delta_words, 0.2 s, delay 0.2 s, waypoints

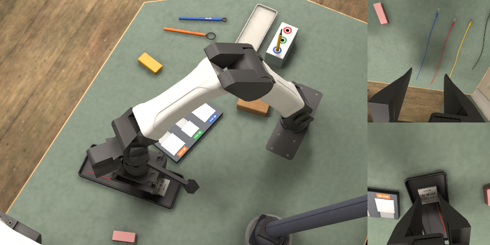R -85 1319 468, -1 100 0, -35 0 -94, 39. L -334 1218 257, 4 100 -1, -48 1 -88, 75. Camera 2137, -2 90 43, 100 2 0

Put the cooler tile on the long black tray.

R away 1 close 1 L right 0
